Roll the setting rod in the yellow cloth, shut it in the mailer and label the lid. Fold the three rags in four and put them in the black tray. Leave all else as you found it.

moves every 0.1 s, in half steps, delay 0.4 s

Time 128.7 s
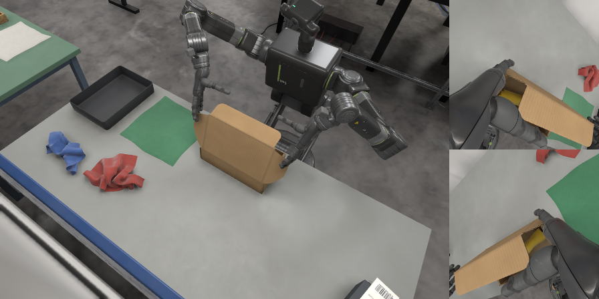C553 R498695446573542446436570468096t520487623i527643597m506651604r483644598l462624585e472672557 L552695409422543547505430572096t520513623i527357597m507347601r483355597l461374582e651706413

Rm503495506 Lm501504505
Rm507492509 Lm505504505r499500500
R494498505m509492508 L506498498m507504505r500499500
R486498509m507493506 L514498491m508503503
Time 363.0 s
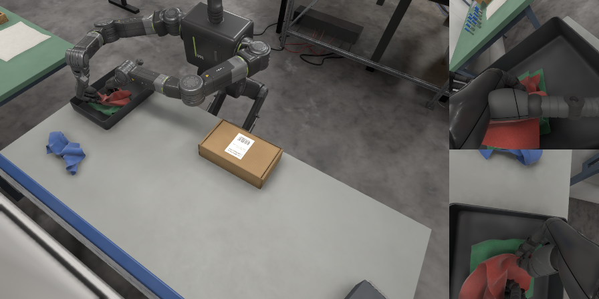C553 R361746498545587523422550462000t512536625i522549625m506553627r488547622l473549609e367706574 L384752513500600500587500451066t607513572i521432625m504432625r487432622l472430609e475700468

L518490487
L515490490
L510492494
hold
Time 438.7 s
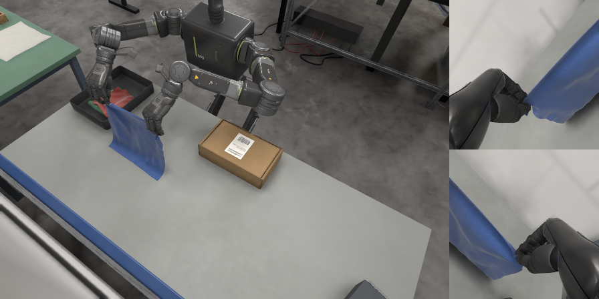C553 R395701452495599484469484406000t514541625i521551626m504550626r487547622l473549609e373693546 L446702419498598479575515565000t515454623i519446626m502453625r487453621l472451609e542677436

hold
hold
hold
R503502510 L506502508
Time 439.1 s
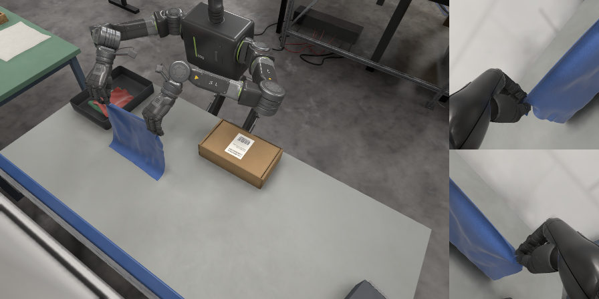C553 R395701452495599485469484406000t514541625i521551626m504550626r487547622l473549609e373693545 L446702419498598479575515565000t515454623i519446626m502453625r487453621l472451609e542677436

R509508516503502500500 L510506515
R513512525 L516510523502500499500
R517516530503500500500 L522514529
R520518533 L524516532
R521518534503500500500 L524518532
R520518533 L523518530503500500500
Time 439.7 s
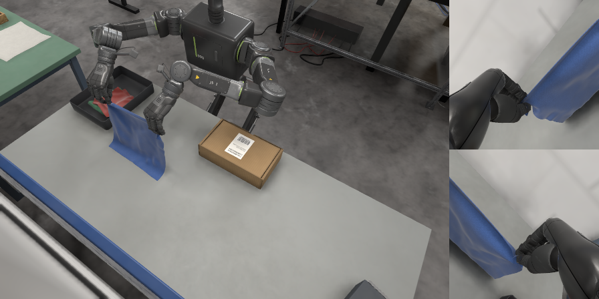C553 R396702454495599485468485406000t514541625i521551626m504550626r487547622l473549609e372694546 L447703421498598479575515565000t515454623i519446626m502453625r487453621l472451609e543677436

R521520532 L523520530503498497500
R520520533504502499500 L523520530503498497500
R520520533 L521520532
R520520533 L523520530502500499500
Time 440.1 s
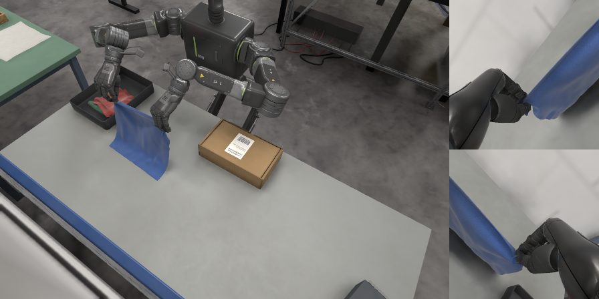C553 R401706460495599486469485406000t514541625i521551626m504550626r487547622l473549609e371696550 L451706427498598480575515565000t515454623i519446626m502453625r487453621l472451609e546679435

R520522533503500500500 L523520530502500499500
R519520531504500499500 L521520532503500497500
R519522531 L523522530e511502501
R519522531e496504517 L523522530
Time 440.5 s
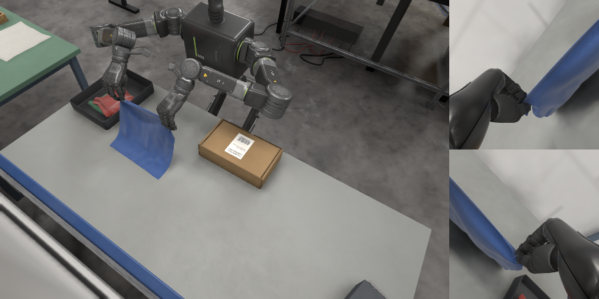C553 R405711467496599488468487406000t514541625i521551626m504550626r487547622l473549609e370698553 L455711433500598481575513565000t515454623i519446626m502453625r487453621l472451609e548680435

R519522531503500500500 L523522530503498500500
R519520531503500500500 L521522532
R520524530504500499500 L522524529503500497500
R515520524 L516518523
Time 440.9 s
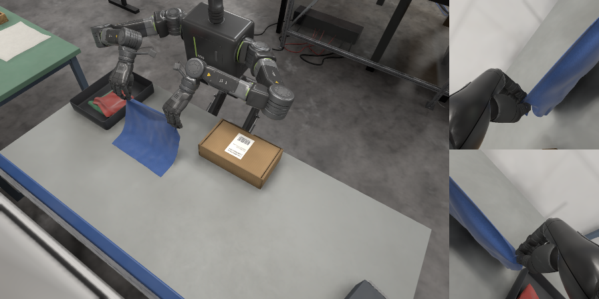C553 R409715473497599489468489406000t514541625i521551626m504550626r487547622l473549609e369700556 L460716439501598482575511565000t515454623i519446626m502453625r487453621l472451609e551682435

R510516518 L514514517
R505508512503502500500
hold
hold
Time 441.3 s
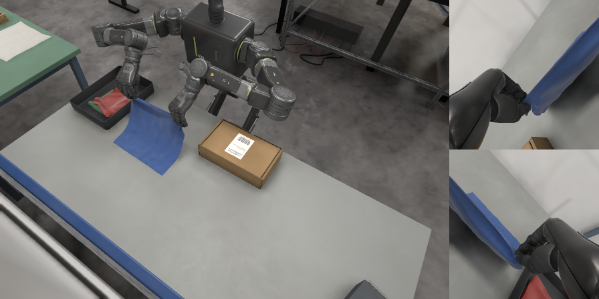C553 R413720479498600490469490406000t514541625i521551626m504550626r487547622l473549609e369701559 L463720445502599483575509565000t515454623i519446626m502453625r487453621l472451609e552683435

hold
hold
hold
R496502495503500500500 L497504497502500499500
R491508489504500499500 L494508490505500496500
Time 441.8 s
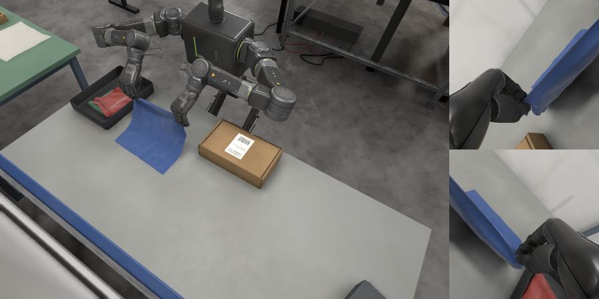C553 R414721480498600492468491406000t514541625i521551626m504550626r487547622l473549609e369702559 L465722447503599483575509565000t515454623i519446626m502453625r487453621l472451609e553684435

R486516483507500499500 L489514481506500495500
R484518477509500498500 L484518474508498494500
R482520476512500498500 L481520471506498492500
R481520474512500498500 L481520471506500492500
R481518474510500497500 L481518471508500494500
R480518473510502497500 L480518470508500494500
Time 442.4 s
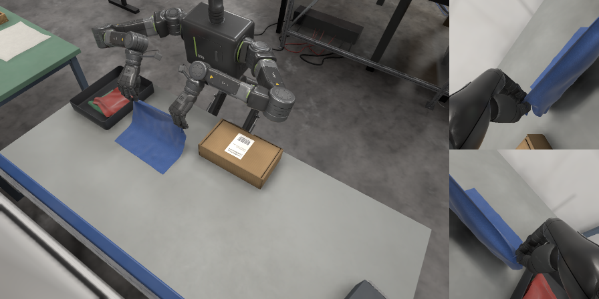C553 R413723478499600494468494405000t514541625i521551626m504550626r487547622l473549609e369703558 L463723445505599486576505565000t515454623i519446626m502453625r487453621l472451609e552684435

R480518473509502498500 L480516470506500495500
R478518471509500498500 L480518470505498493500
R480518473509500498500 L480518470506498492500e476500499
R480518473512500498500 L480518470506500492500
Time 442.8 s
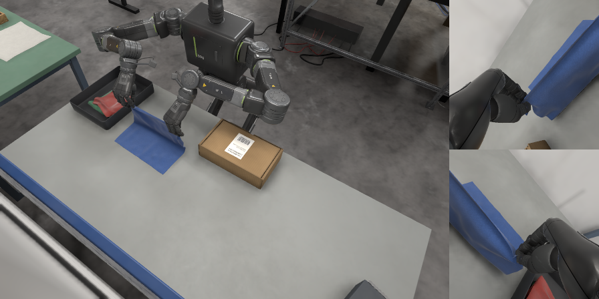C553 R409727473501600502468502405000t514541625i521551626m504550626r487547622l473549609e370704555 L459728439511599491576497565000t515454623i519446626m502453625r487453621l472451609e548686435

R481520474510500499500 L481518471506500495500
R482522476509500498500 L484524474506498495500
R484526477509502498500 L485524473507498496500
R484528477509502498500 L485526476509498495500
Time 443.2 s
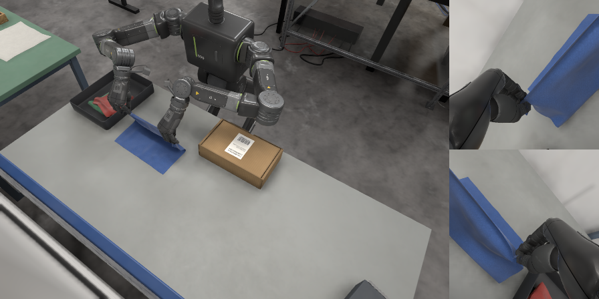C553 R405731467504600508468509406000t514542625i521551626m504550626r487547622l473549609e372705551 L455732432517599496575490565000t515454623i519446626m502453625r487453621l472451609e543688434

R483528480509500498500 L486528478510498497500
R483530480509500498500 L485530479507498496500
R485532482509500498500 L486532478507498496500
R486534483510500499500e509504479 L486534480507500496500
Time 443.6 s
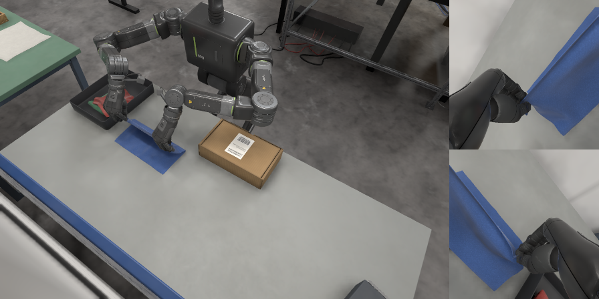C553 R402736462506599515469516406000t514542625i521551626m504550626r487547622l473549609e373706546 L451736427521598500575484565000t515454623i519446626m502453625r487453621l472451609e538689434

R487534485510500499500e509504482 L489534481509500498500
R487534485507500499500e510506484 L490534482507498496500
R487534488507500499500 L491532484507498496500
R487534490507502499500 L491532486506498498500
